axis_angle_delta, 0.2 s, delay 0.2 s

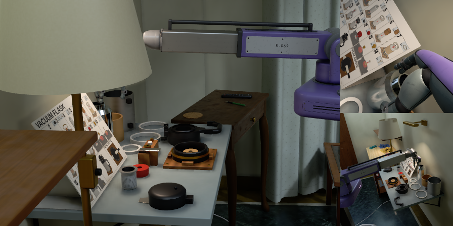R 738 454 212, 0 1 -100, 51 86 1, 73, tips 15 3 122, 24 92 122, 7 92 123, -9 31 78, -18 32 70. Base. Camera -424 1931 694, 50 -82 -28, -86 -52 -4

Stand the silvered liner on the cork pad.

position: 6.1 1.0 0.6; rotation: -0.05 0.00 -1.00 8.4; gripper: 7.3; thumb: 0.0 0.0 0.0; index: 0.0 0.0 0.0; middle: 0.0 0.0 0.0; ring: 0.0 0.0 -0.1; little: 0.0 0.1 0.1
